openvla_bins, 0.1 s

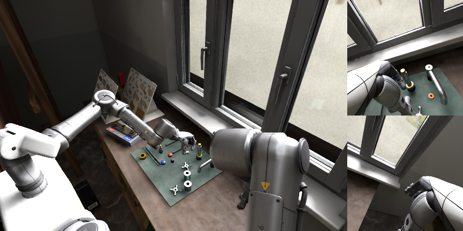R 219 198 513, 5 82 58, 96 -20 20, 104, tips 9 -10 133, 25 112 135, 7 113 135, -11 113 131. L 87 195 1117, 23 88 41, -68 44 -59, 8, tips 17 -33 123, 18 -68 124, 7 -47 80, -11 -44 72. Base. Camera 1690, -5 -82 -57

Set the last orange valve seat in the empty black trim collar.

128 128 128 128 128 128 255 128 128 128 128 128 128 128 128 128 128 128 128 137 140 129 128 129 128 21 128 128 128 128 128 128 128 128 128 128 128 128 128 128 128
